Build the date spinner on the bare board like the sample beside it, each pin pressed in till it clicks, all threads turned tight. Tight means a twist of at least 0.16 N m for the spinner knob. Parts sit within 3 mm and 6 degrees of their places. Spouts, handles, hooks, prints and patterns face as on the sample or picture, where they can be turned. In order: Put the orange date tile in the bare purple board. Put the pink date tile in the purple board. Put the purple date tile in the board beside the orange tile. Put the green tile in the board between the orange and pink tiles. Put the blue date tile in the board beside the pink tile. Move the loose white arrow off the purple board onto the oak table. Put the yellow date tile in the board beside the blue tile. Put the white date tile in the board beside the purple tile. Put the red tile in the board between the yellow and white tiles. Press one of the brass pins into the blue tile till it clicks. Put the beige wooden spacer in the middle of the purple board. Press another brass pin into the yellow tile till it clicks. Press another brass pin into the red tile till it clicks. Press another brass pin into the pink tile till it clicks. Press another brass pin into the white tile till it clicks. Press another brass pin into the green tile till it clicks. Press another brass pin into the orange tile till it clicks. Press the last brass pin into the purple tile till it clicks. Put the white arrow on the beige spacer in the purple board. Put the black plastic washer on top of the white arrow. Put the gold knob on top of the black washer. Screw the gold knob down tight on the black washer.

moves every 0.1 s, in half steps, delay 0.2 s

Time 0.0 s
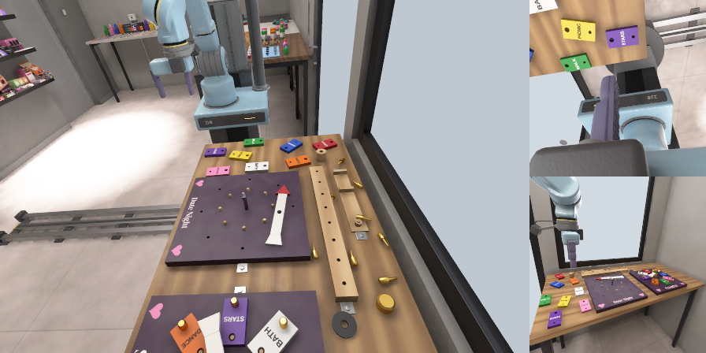C539 R441561423500600501400500500072e440467493

hold
B500504500
B500514500
B501527500
B502540500
B501549500
B501556500
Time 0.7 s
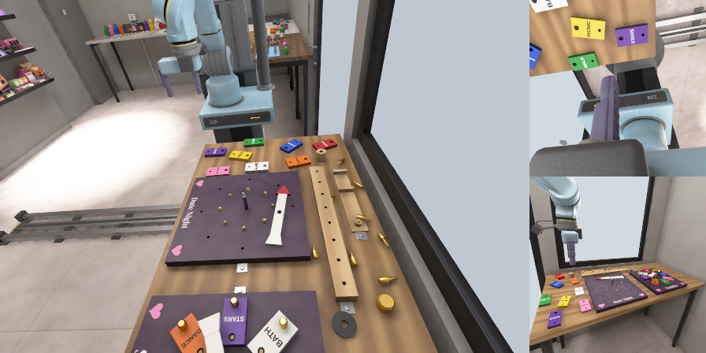C539 R451561422500600501400500500072e450467492

B502559500
B502558500
B501553500
B501545500
B501532500
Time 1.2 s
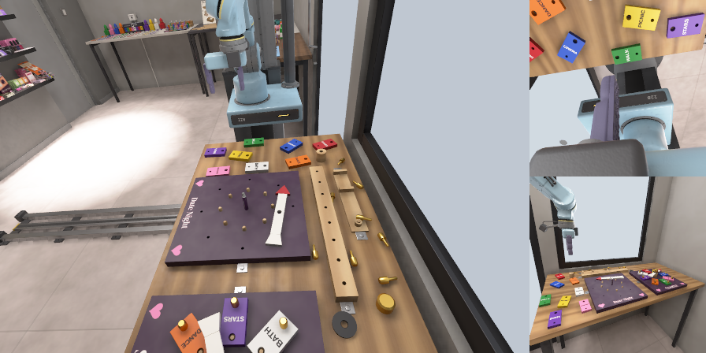C539 R480561422500600501400500500072e476467492

hold
hold
hold
hold
hold
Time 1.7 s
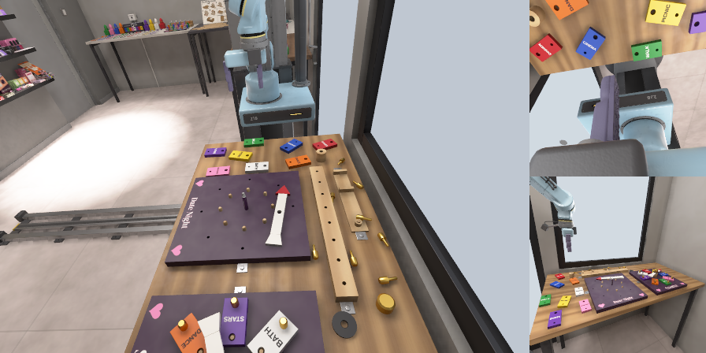C539 R490561422500600501400500500072e489467491

hold
hold
R509500495500512500482
R520498491500530500500
R539498483500554500500
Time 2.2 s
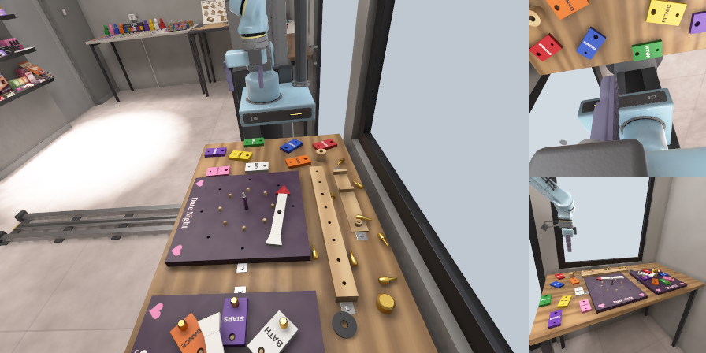C539 R491561421500600501400500501072e489467491

R552496478500576500500
R559496474500586500500
R559496474500588500500
R559500474500588500500
R560508473502588499500
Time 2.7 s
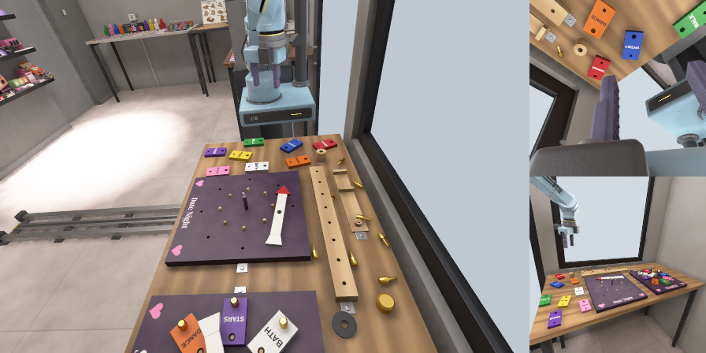C539 R503560416499600501420499560054e494469487

R555524476501580497500
R537554484499556498500
R520578491500534500500
R510588497500514500500
R503588501
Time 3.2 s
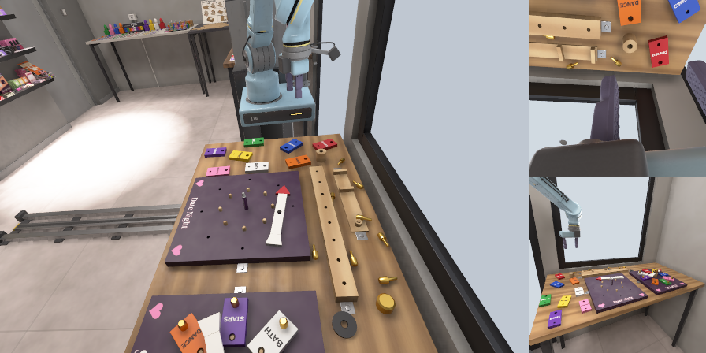C539 R516568410500600501476499597054e504473479

R498586501
R500588500
R500586500
R501588502
R500586500
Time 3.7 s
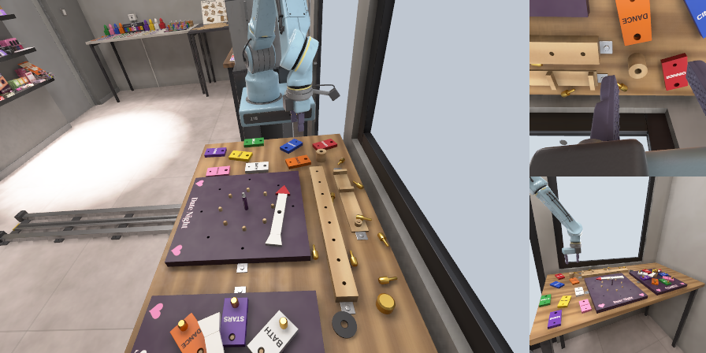C539 R517592410500600501479499598054e509481467

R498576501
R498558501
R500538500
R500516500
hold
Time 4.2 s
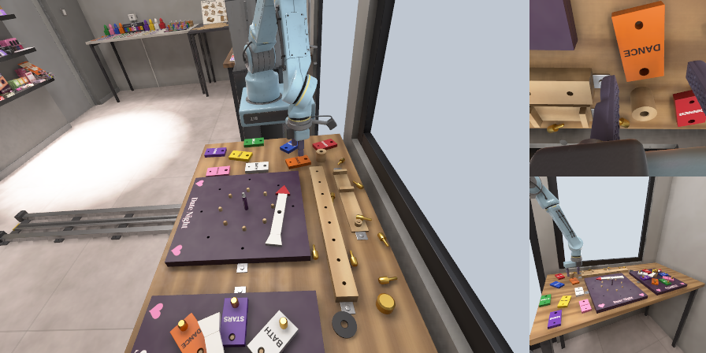C539 R517613410500600501479499598054e511492455

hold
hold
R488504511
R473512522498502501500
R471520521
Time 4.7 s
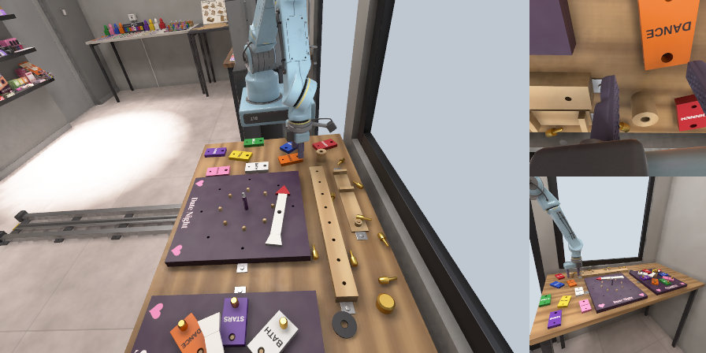C539 R516614410500600501479499598054e511494454

R478526517
R487520510
R495506503501500502500
hold
hold
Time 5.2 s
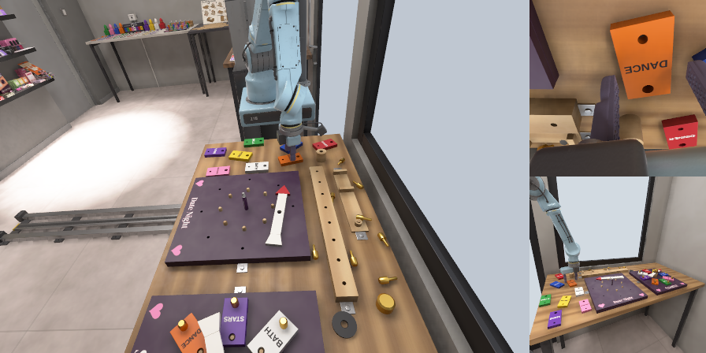C539 R511619415500600500480500598054e508495452

R500512500
R500522500
R501524502
R499520503
R499514503
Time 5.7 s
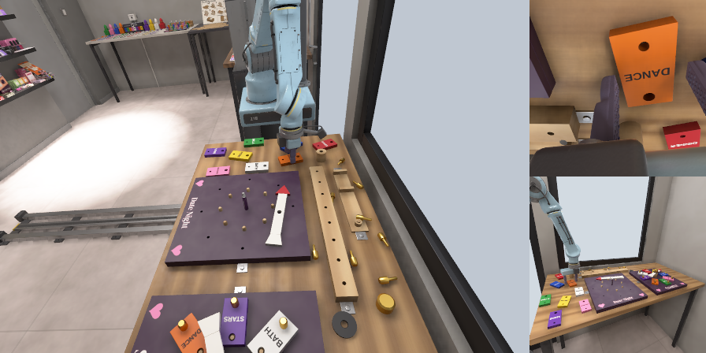C539 R511622415499600500480499598054e509497450

hold
hold
R500498500500500500486
hold
hold
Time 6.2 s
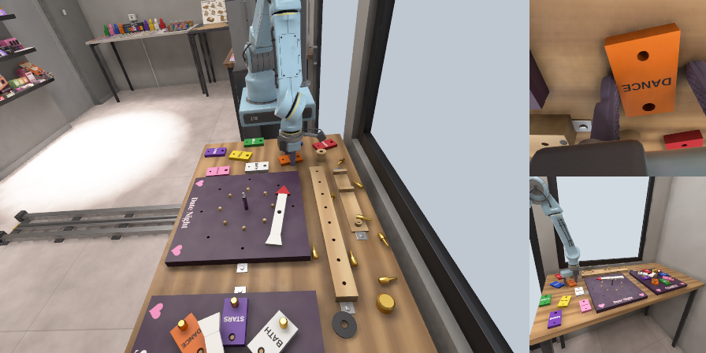C539 R511624415499600500480499598054e509498449

hold
hold
R500500500500500500495
hold
hold
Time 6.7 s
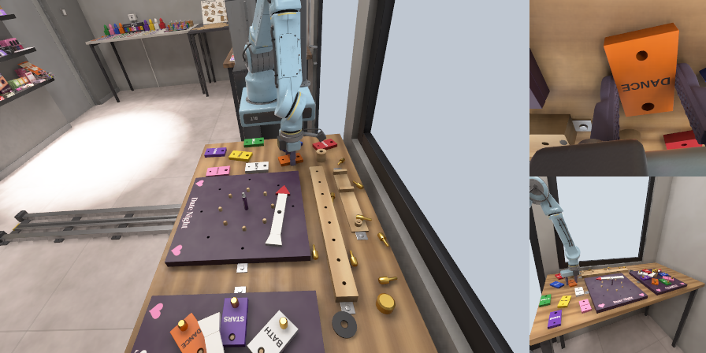C539 R511624415499600500480499598043e509498449

R497484499
R492466493500504500500
R464460477502520499500
R433466455502536499500
R412476437500546500500
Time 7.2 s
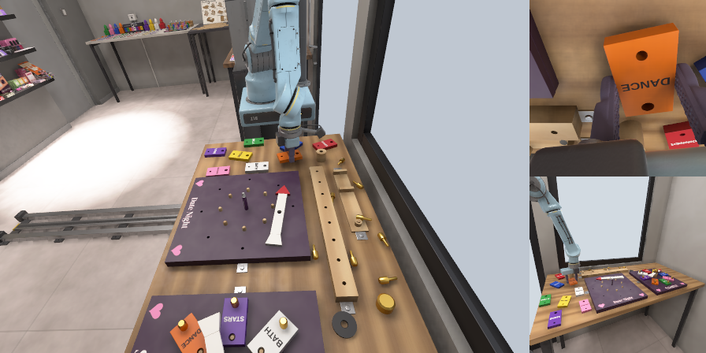C539 R507618413499600501487499599043e507495452

R403486431500550500500e451518475
R396490426500554500500
R395492428498554501500
R397490427498554501500
R401492430500552500500
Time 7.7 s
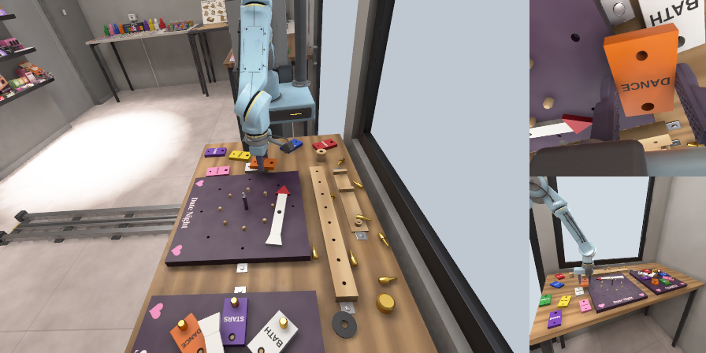C539 R483614396500600501530499596043e497498447

R403494435500550500500
R415500443498544501500
R441510460498530501500
R467518478500516500500
R490514490500506500500
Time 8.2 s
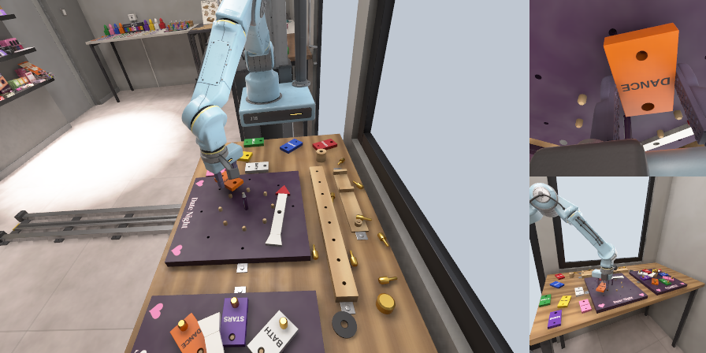C539 R456613378500600501570499571043e485513437

hold
hold
hold
R500508500
R500516500498502501500
R499520498
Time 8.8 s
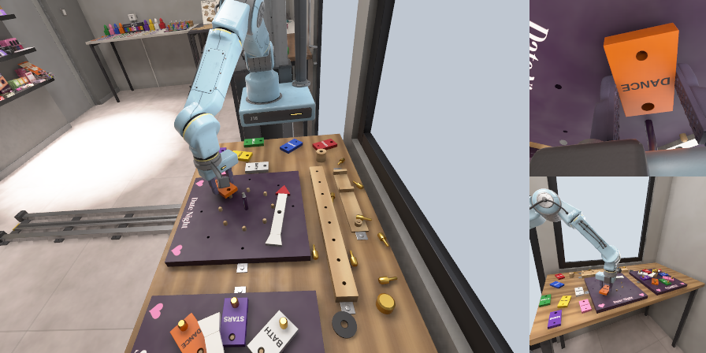C539 R455615377500600501572499569043e484515435

R500518500
R500510500
hold
hold
R500502500500500500510
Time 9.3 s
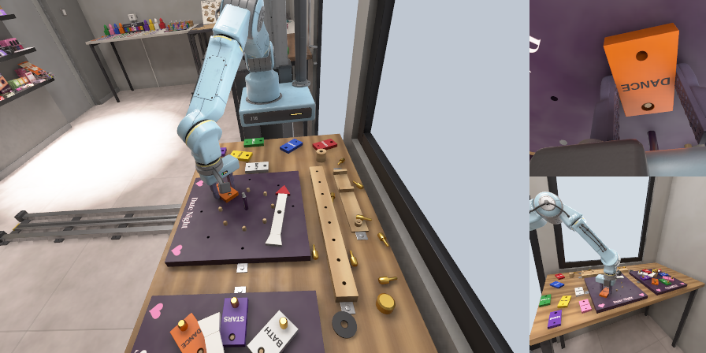C539 R455619377500600501573500568043e484517434

R500502500500500500507
hold
hold
hold
hold
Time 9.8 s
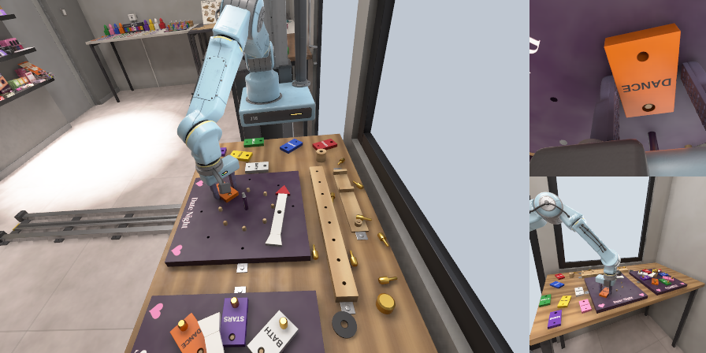C539 R455619377500600501573500568050e484517434

R500482500
R498462501500496500500
R494446515504484502500
R488446536506470506504
R484480569508444514500
R480524594512424521500e502458529
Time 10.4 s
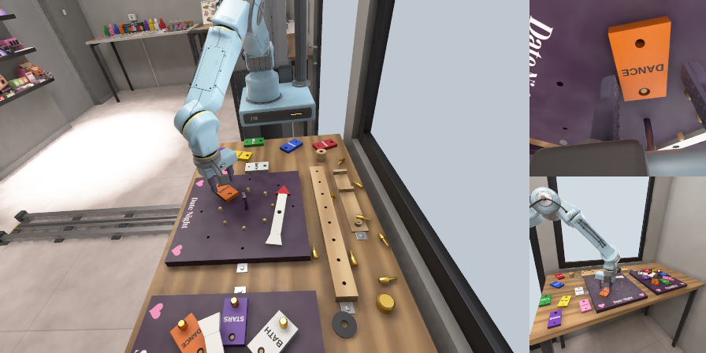C539 R454612378499600502569500572050e485513437

R481544596510420522500
R481540584506428519500
R489530561504450516500
R496520537501470511500
R497508515500486504500
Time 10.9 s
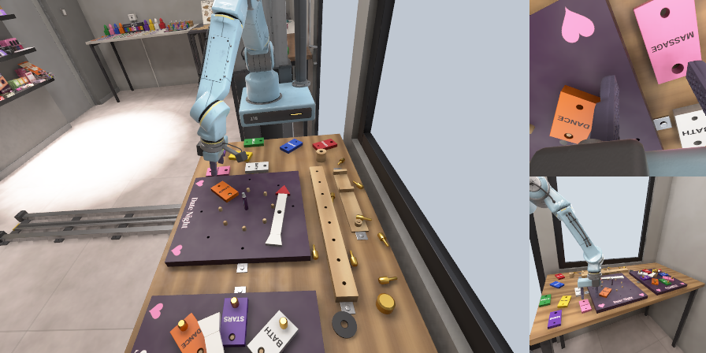C539 R449616402479598502508500600054e486501444

hold
hold
hold
R500512500
R499522503
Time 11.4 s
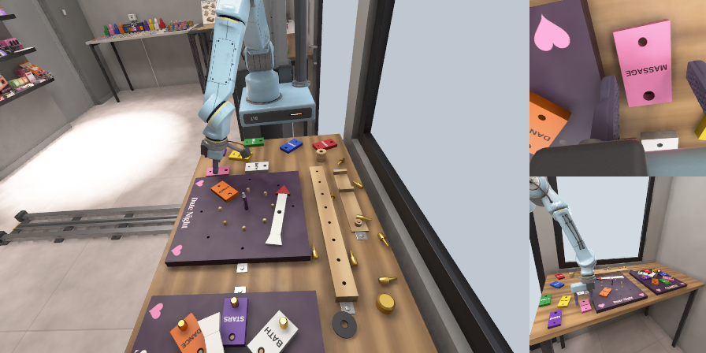C539 R449618405476597500498499600054e487501444

R499526503
R499522503
R501514502501500502500
hold
R500500500
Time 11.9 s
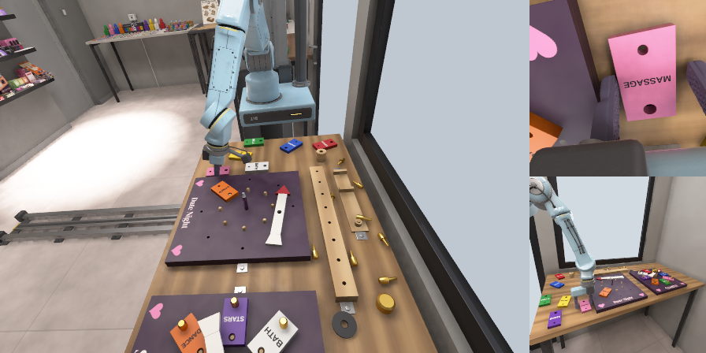C539 R449624406476597501499499600054e487505442

R498500501500500500486
hold
hold
hold
hold
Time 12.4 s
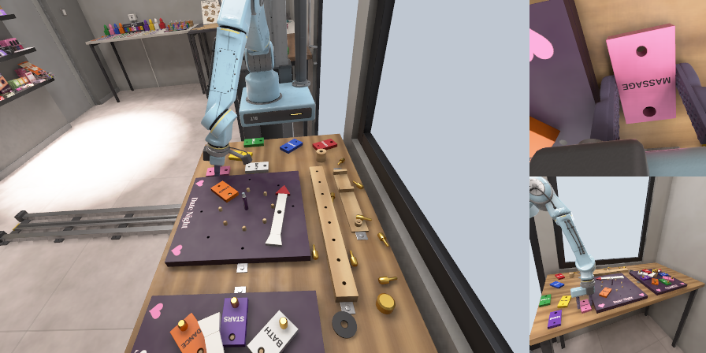C539 R449624406475597501498499600043e487505441

R500498500500500500495
hold
R500500500
hold
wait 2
R500486500
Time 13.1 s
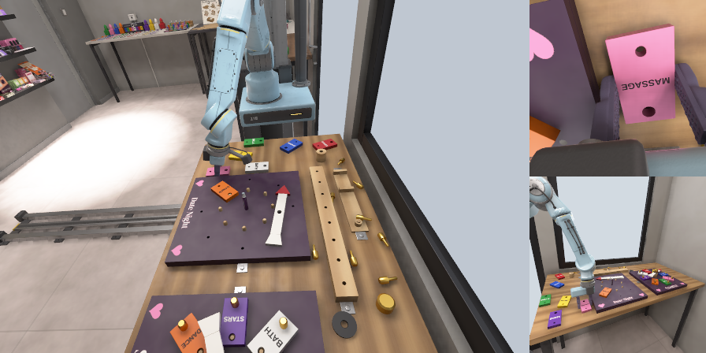C539 R449624406475597501498499600043e487505442

R501468497
R503450489500498500500
R506438474500492500500
R512446445500480500500
R516468415500470500500
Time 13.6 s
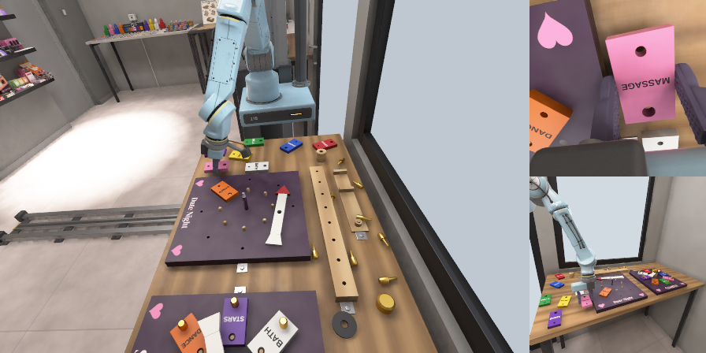C539 R449614403476597500496499600043e488499446

R521490396500466500500
R523500390499464498500
R524502388499462498500
R523504386500462500500
R523504390500462500500
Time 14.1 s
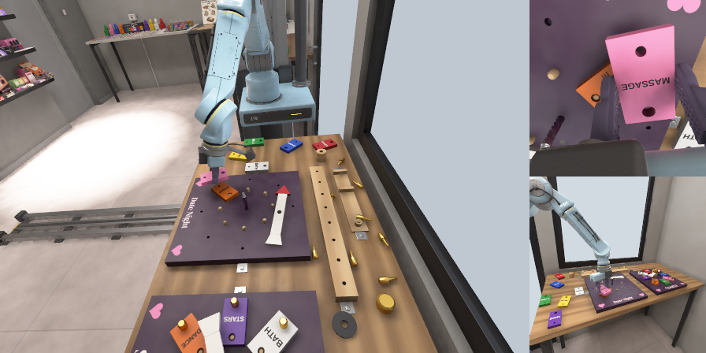C539 R454610379477597493467499594043e487505442

R523504390497462499500
R521508399497466499500
R519512411497470499500
R513518438499478498500
R507520464500488500500
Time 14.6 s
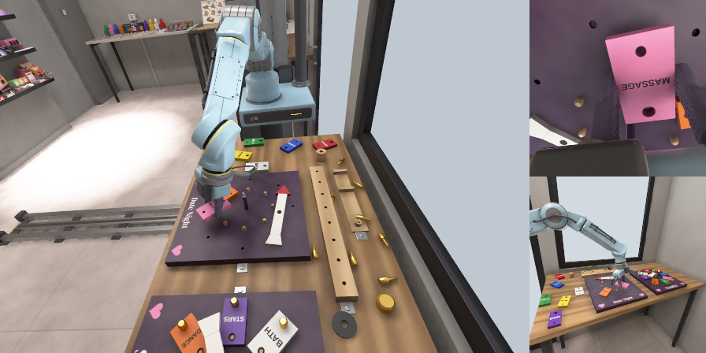C539 R460611349481597486438499578043e483525431

R503516485
R502506495498498501500
hold
hold
R501504502
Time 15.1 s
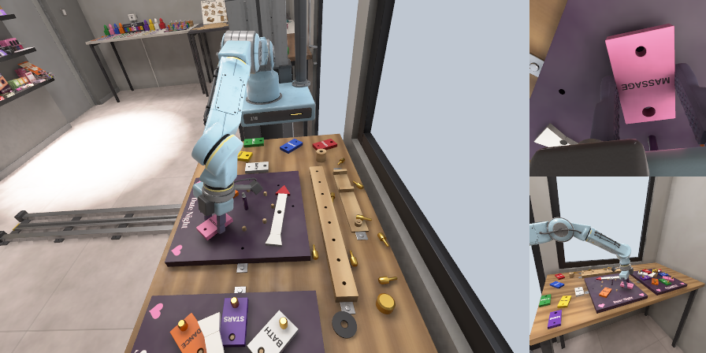C539 R461615342483597484431499572043e481538427

R501510502
R500516500
R500518500
R498516501
R500514500
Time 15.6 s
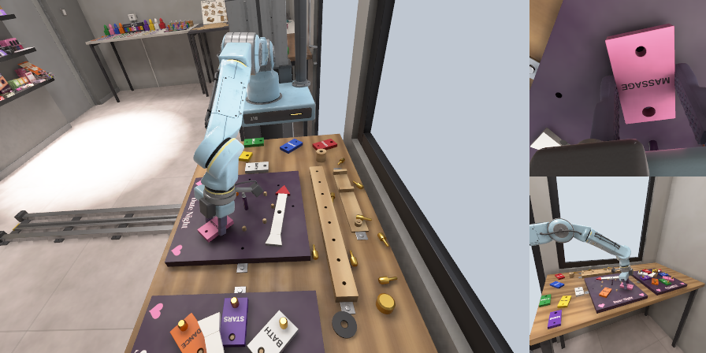C539 R461617342483597484431499572043e481539427

hold
R500502500
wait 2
R500502500500502500510
R500502500500502500507
hold
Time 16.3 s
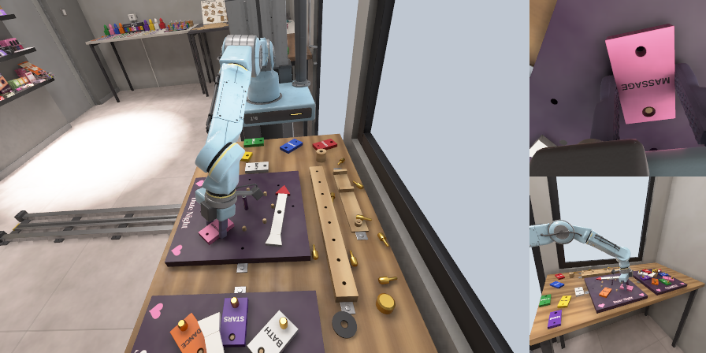C539 R461619342482597484431499572043e481540426

hold
hold
hold
R500484500
R501464502
R498442513501502497500
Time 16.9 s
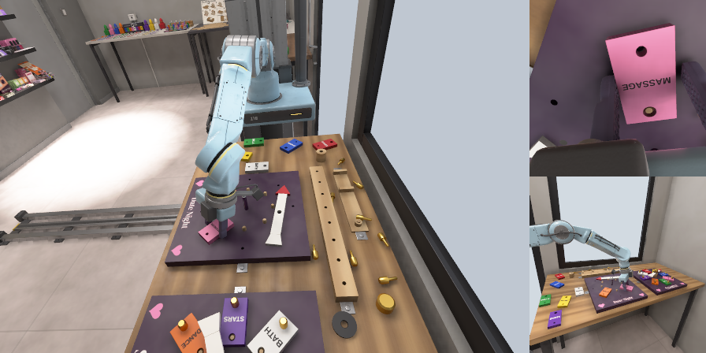C539 R461619342482597484432499573050e481540426

R496436530502508496504
R489454557502514496500
R484480578504520495500
R477494593506524494500e488418539
R475502606506526494500e483422544
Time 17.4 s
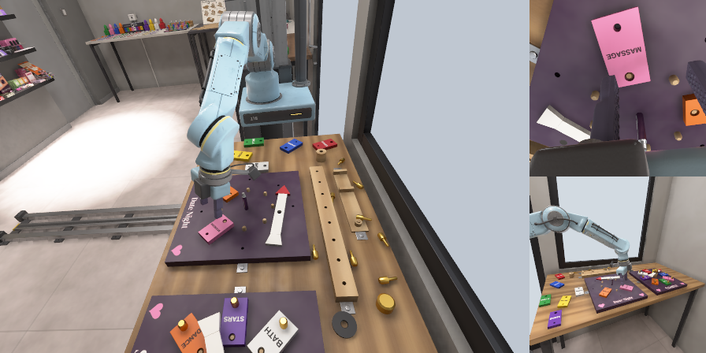C539 R460606349483598486436500577054e482525431

R472508617505528493500
R473510623505530493500
R474510620505530493500
R474510620504530491500
R471510620504530491500
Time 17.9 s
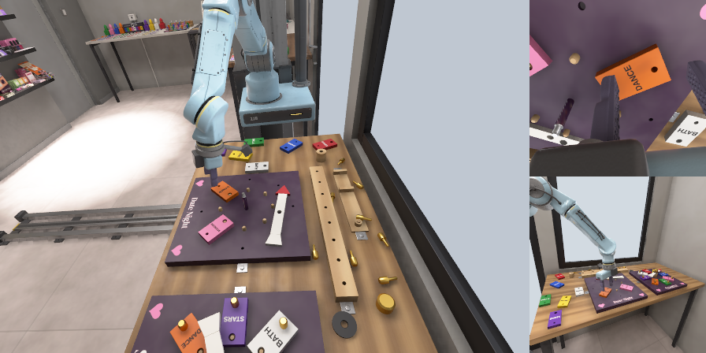C539 R454607379487599494457500590054e478504443

R471510622504530491500
R473508619504530491500
R472508621504530491500
R475516613502528492500
R476528603501526493500
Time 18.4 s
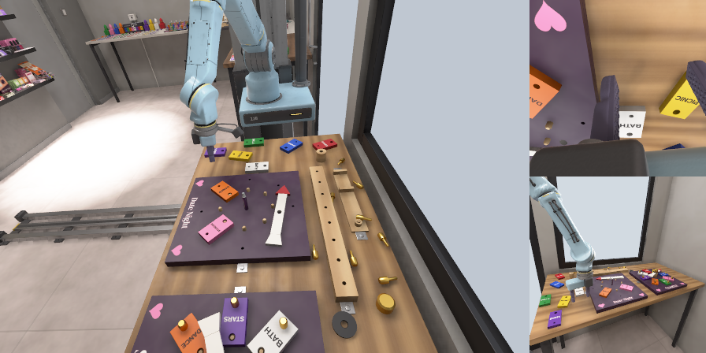C539 R447609413494600499485500599054e471491455

R483536579501518493500
R492538543502510495500
R497530515502504499500
R499516503
hold
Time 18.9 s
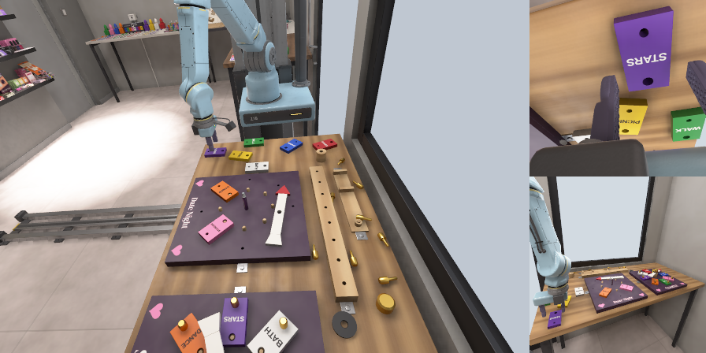C539 R442617436501600500505500600054e459490461

hold
hold
R499510498
R499520498
R498524501
